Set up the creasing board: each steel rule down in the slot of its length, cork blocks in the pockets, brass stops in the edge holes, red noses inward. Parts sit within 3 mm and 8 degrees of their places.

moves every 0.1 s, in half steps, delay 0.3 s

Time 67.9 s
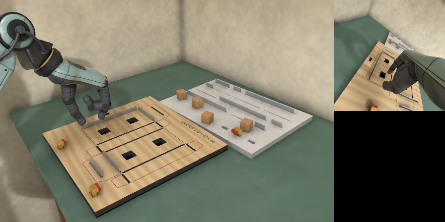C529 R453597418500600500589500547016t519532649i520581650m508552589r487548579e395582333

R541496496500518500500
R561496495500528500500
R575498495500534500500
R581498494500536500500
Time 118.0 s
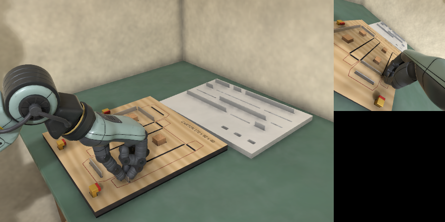C529 R478606376504600503581495558000t519546648i531565650m508565650r487552567e379582322

Rt500492500i500508500m500509500r500499503
Rt500490500r500499506
Rt500490500m500506500r500499507
R500496500t500492500r500499507
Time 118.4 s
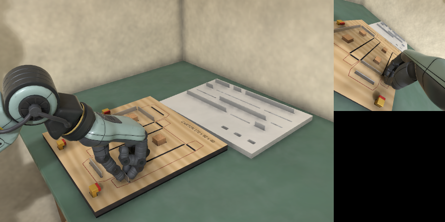C529 R477606376504600502581495558003t519545648i531567650m508567650r487552567e379582322

R500480500r500499506
R508462503t500501501r500498505
R532456517t500504501
R559460530t500505501
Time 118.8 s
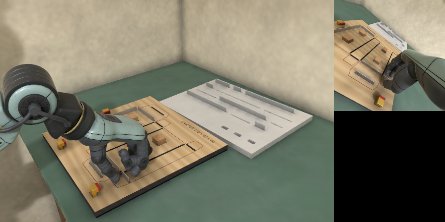C529 R477605376504600502581495558021t519534648i531574650m508574650r487550576e379582322

R580476542t500504500
R590490549502498501500
R594496551502498501500
R595498549
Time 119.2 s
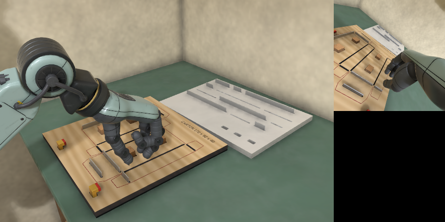C529 R486597380504600502581495558018t519537649i531574650m508574650r487548579e390583327

R595498549
R595500549501498498500
R594500551
R594500551499498497500
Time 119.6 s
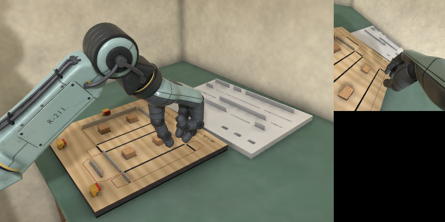C529 R510596393503600503581496559016t519539649i531574650m508574650r487548580e417579338

R595500549
R595500549501500498500
R593500548501500498500
R589502548
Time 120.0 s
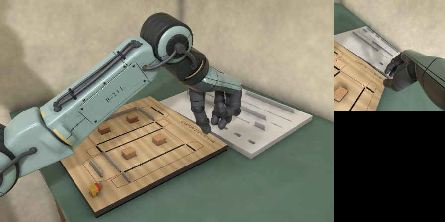C529 R528596403502600502580497560016t519539649i531574650m508574650r487548580e431573345

R580508542501498498500
R571516538
R550524526
R524532514
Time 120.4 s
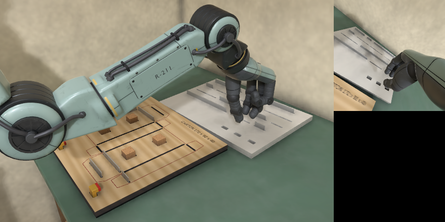C529 R548596414501600502580498561016t519539649i531574650m508574650r487548580e448561354

R508524506
R500510500
hold
hold
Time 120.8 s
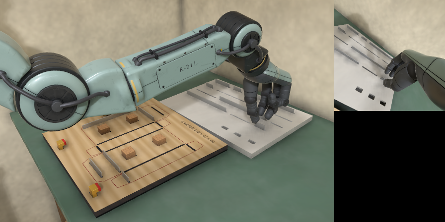C529 R557602418501600502579498561016t519539649i531574650m508574650r487548580e458552358

R502518501t500502500i500498500m500499500
R502534501t500505500i500495500m500495500
R500526500t500505500i500494500
Rt500505500i500494500m500495500
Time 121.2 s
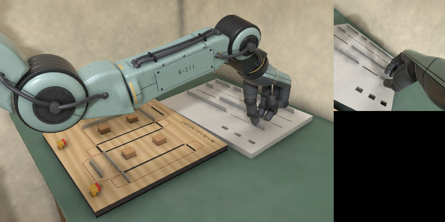C529 R557603418502600502579497561016t519539649i531574650m508574650r487548580e458552358

Rt500505500i500494500m500495500
Rt500506500i500494500m500495500
Rt500506500m500495500
Rt500503499i499498499m500499499
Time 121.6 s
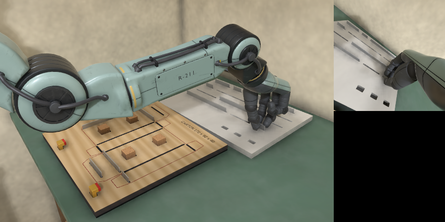C529 R558607418502600502579497561006t520543649i531567650m508569650r487548580e458552358

Rt500507497i499497498m499498498r500500498
Rt501511496i499495498m499497498r500500496
Rt501511496
Ri499494498m500496498r500500496
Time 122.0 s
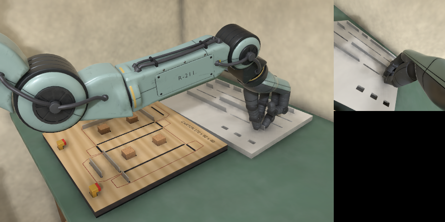C529 R558606418502600502579497561000t520546650i531564650m509565650r487548580e458552358

Rr500500497
R500494500t501513495i498492497m500494497r500500497
R500476500t502516494i498491496m499493497r500501497
R493454500499500497500r500501497
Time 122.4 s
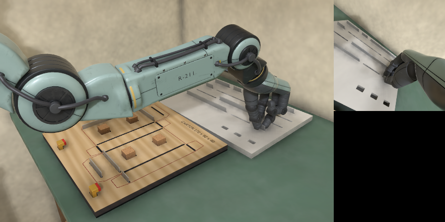C529 R558607418502600502579497561000t519548648i531564650m508565649r487548575e458552358

R478436497r500501497
R457440493498500499500i497492497r500501497
R436462491497502498500
R417484490496502499500r500501498
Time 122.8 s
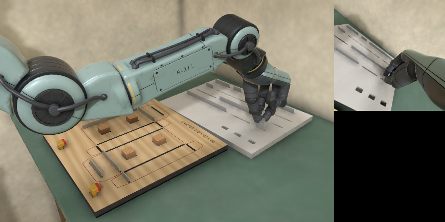C529 R556600418504600502579496561000t519548648i531563650m508565649r487549571e457553358

R407494488496502499500
R401498486496502499500r500502499
R399500485496502499500
R398500487496500499500
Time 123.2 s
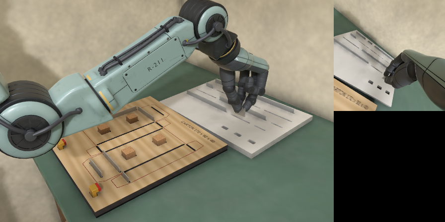C529 R541592416506600500580495560000t519548648i530563650m508564649r487550568e447562356

R398502487494500498500
R399502485494502498500
R399502485496502499500
R398502487496502499500
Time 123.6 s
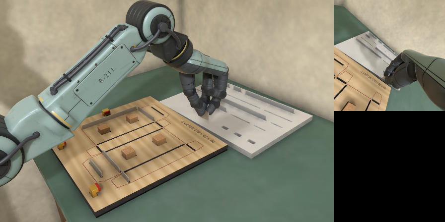C529 R519592412508600498580495559000t519548648i530563650m508564649r487552567e430572351

R398502487496502499500
R398502487496502499500
R399502485496500499500
R399502485494500498500
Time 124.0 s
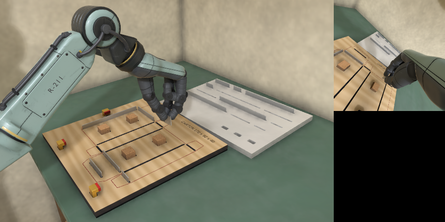C529 R497592409511599495581494558000t519548648i530563650m508564649r487552567e413579344

R399504485494502498500
R402510487496502499500
R416524489496502499500
R435538490
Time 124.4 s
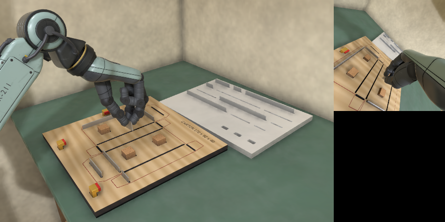C529 R472592405514599491582494557000t519548648i530563650m508564649r487552567e396582332

R465542495
R490536501500500500500
R499522502
hold
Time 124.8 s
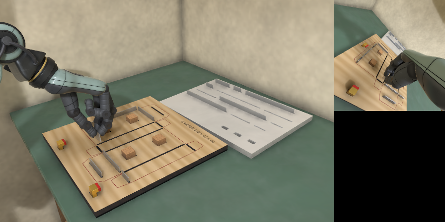C529 R458598403514598489582494557000t519548648i530563650m508564649r487552567e390582323

hold
hold
R504502501
R506504502
R503506502
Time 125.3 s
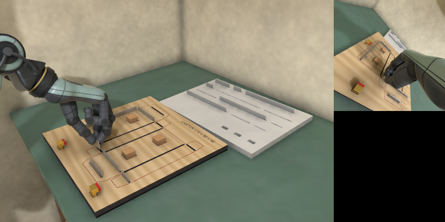C529 R457602403515598489582494557000t519548648i530563650m508564649r487552567e388582320

R501508503
R499506504
R498504503502500501500t501515495
R500506500509500508500
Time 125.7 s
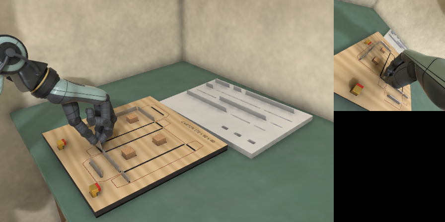C529 R458603403515598489582494557000t519548648i530563650m508564649r487552567e388582321

R504506493515500513500
R503502495513500509500
R499502497
hold
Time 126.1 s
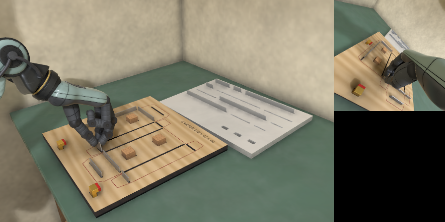C529 R458604404512599491582495557000t519548648i530563650m508564649r487552567e388582320

hold
R502506497507500504500t501512496i499493497m500495497
R504510493512500508500t500504499i500498499m500498499
R503508495508500506500t500499500i500501500m500501500
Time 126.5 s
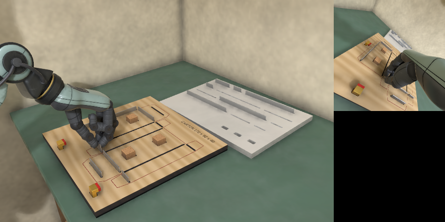C529 R458605403508600497583495556000t519548648i530563650m508564649r487552567e386582319

hold
R500502500t500499500i499501500m500501500
Rt500499500m500501500
Rt500497500i500503500m500503500
